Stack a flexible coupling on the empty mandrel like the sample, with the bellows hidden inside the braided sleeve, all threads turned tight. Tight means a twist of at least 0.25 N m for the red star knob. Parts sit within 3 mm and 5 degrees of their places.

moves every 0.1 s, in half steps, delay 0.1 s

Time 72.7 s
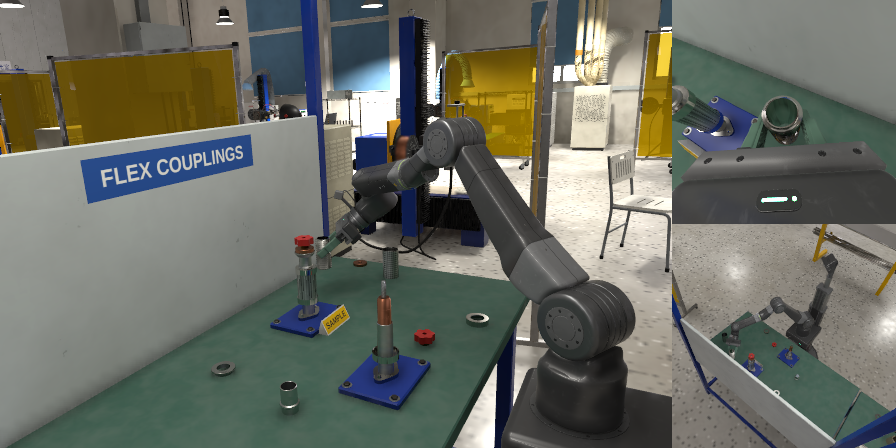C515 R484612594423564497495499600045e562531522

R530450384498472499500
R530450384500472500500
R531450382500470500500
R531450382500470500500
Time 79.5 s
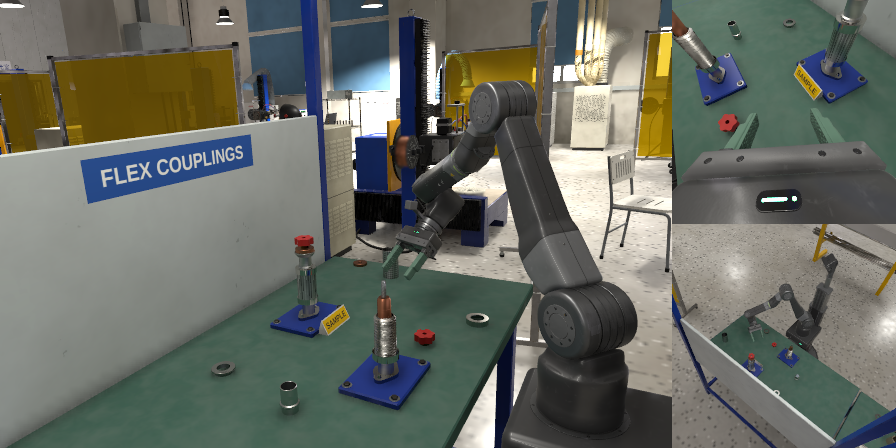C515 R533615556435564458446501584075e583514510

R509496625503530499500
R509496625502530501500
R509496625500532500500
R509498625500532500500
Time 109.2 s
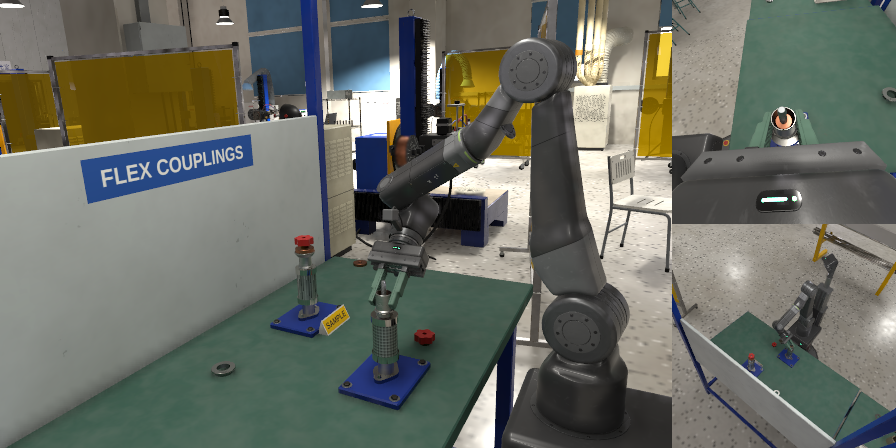C515 R517603478460564434414500551031e584498468

R500508500
R500514500500500500525
R500510500
hold
hold
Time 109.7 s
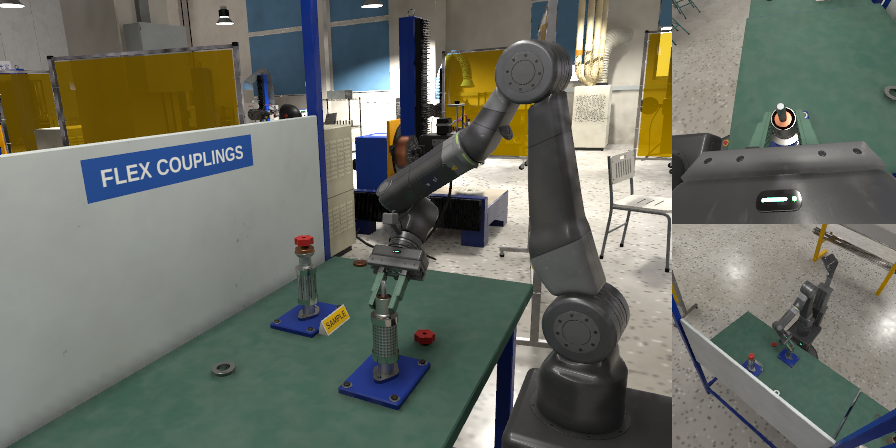C515 R517605478460564434414500551039e583498470

hold
hold
R501494498
R501472498
R495450496
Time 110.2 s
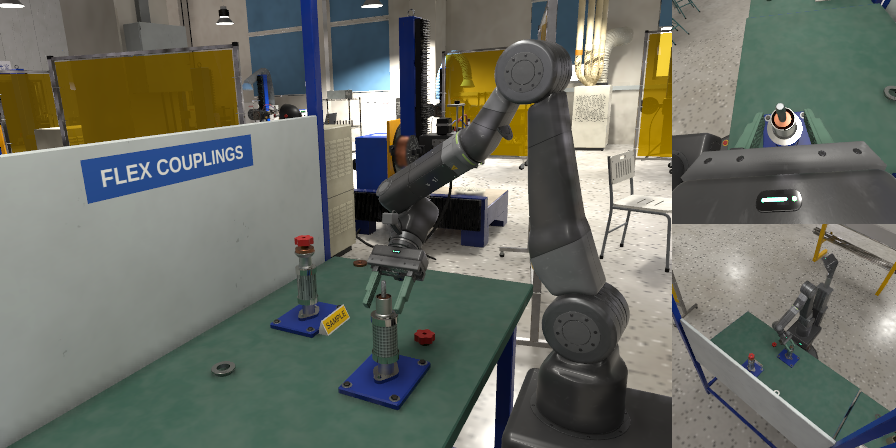C515 R517605478460564434414500551056e583498469

R474438489
R455438483
R448458478
R446484480
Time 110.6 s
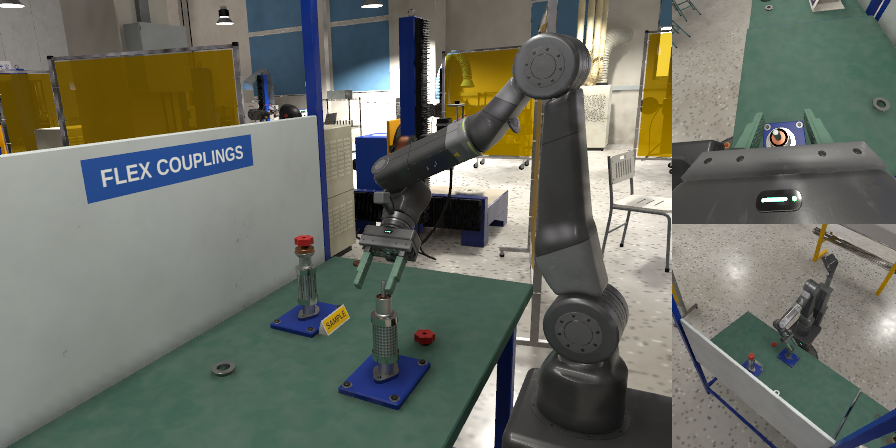C515 R512593476460564434414500551056e588497464

R437502485
R427514492500500500522
R410530504
R396546516
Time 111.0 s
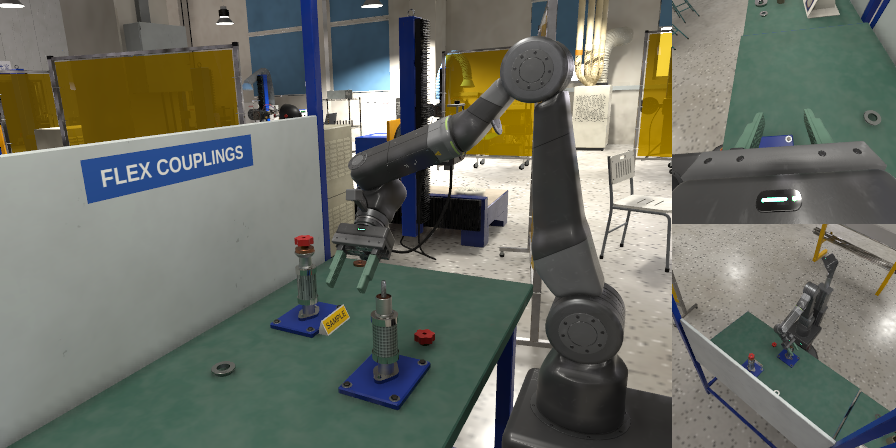C515 R500591473461564434414500551056e580498466

R392556525
R396560533
R401564539
R403566544
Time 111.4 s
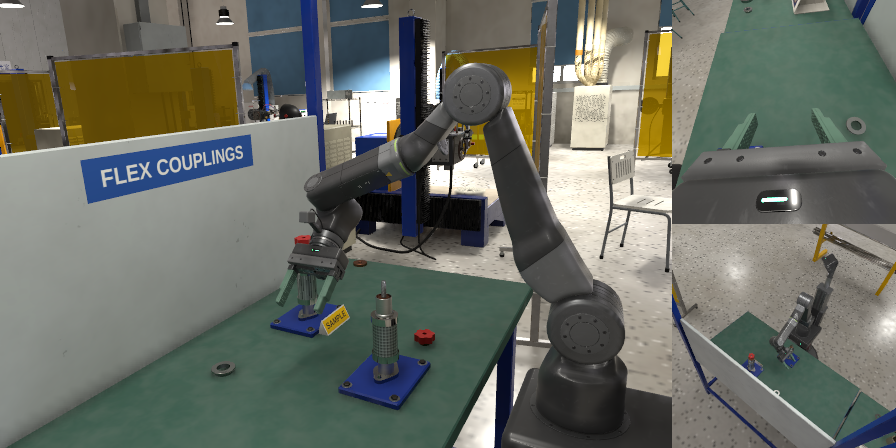C515 R474604478461564434414500551078e558508475

R406568547
R408568549
R409568552
R415568552
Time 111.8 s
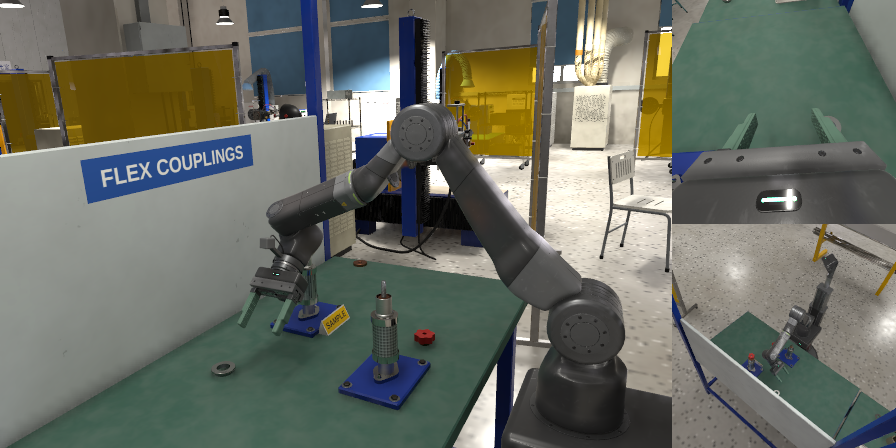C515 R455617486461564434414500551078e537524485

R430558546
R446544537
R467526523
R486512510500502500500
